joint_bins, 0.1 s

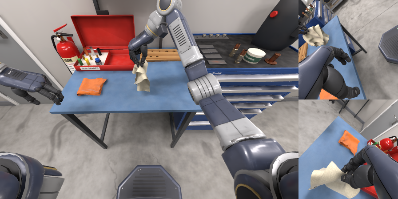R joints -5 83 -27 49 67 -103 -46, 556 49 1036, 0 1 -100, -1 100 1, 0, tips 15 35 126, 23 48 125, 5 49 125, -10 43 56, -22 42 51. L joints 86 91 -69 83 127 -105 -76, 363 392 1000, 0 0 -100, -8 100 0, 65, tips 15 -7 124, 24 -86 125, 7 -87 125, -10 -41 66, -21 -39 59. Torso joints 485. Base. Head 0 52. Camera 109 2 1339, 61 0 -79, 0 -100 0

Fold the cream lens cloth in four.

128 124 127 138 123 131 144 0 128 128 128 128 128 128 128 128 128 128 128 128 128 128 128 128 128 128 128 128 128 128 171 128 128 128 128 128 128 128 128 128 128 128 128 128 128 128 128 128 128 128 128 128
